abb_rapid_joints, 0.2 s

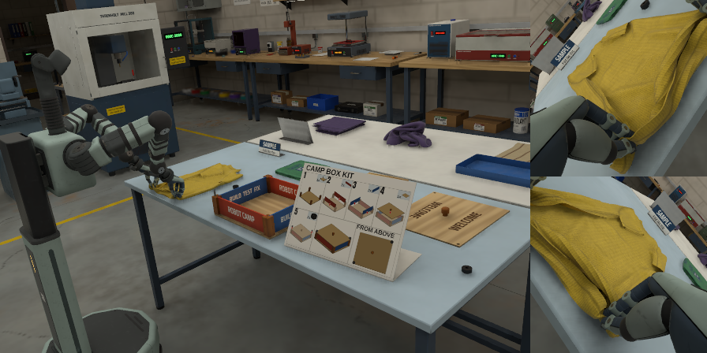R joints 113 24 40 119 29 34 -19, 470 -86 828, -2 10 -99, 98 21 1, 0, tips 13 32 105, 17 41 105, 5 40 106, -11 38 103. L joints 107 37 47 121 32 35 -31, 466 122 826, -2 -10 -99, -98 21 0, 0, tips 12 -32 105, 20 -40 105, 2 -41 106, -10 -38 102. Torso joints 707. Base. Camera -476 -1947 1613, 58 74 -34, 76 -65 -10
T_ROB_R: MoveAbsJ [112.7,23.7,40.3,119.3,28.5,33.5,-18.9], vmax, fine, tool0;
T_ROB_R: g_MoveTo 0.0;
T_ROB_R: Set_thumb [12.7,31.6,105.0];
T_ROB_R: Set_index [17.4,40.7,105.0];
T_ROB_R: Set_middle [4.9,39.9,105.6];
T_ROB_R: Set_ring [-10.6,37.7,102.6];
T_ROB_L: MoveAbsJ [107.3,37.3,47.2,121.1,32.3,34.6,-30.6], vmax, fine, tool0;
T_ROB_L: g_MoveTo 0.0;
T_ROB_L: Set_thumb [12.0,-31.8,105.1];
T_ROB_L: Set_index [19.6,-40.5,105.0];
T_ROB_L: Set_middle [1.8,-41.2,105.5];
T_ROB_L: Set_ring [-10.4,-38.3,102.1];
Set_torso [707.1];
Set_base [0.0,0.0,0.0];

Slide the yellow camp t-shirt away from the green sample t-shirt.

T_ROB_R: MoveAbsJ [112.8,23.7,40.4,119.2,28.8,32.7,-18.5], vmax, fine, tool0;
T_ROB_R: Set_thumb [14.7,52.6,96.0];
T_ROB_R: Set_index [16.4,30.7,100.0];
T_ROB_R: Set_middle [3.9,34.9,102.6];
T_ROB_R: Set_ring [-10.6,40.7,102.6];
T_ROB_L: MoveAbsJ [107.5,37.0,47.3,121.0,32.9,33.6,-29.8], vmax, fine, tool0;
T_ROB_L: Set_thumb [15.0,-52.9,96.1];
T_ROB_L: Set_index [16.6,-29.5,100.0];
T_ROB_L: Set_middle [3.8,-36.2,102.5];
T_ROB_L: Set_ring [-10.4,-40.3,102.0];
Set_base [0.2,0.0,0.0];
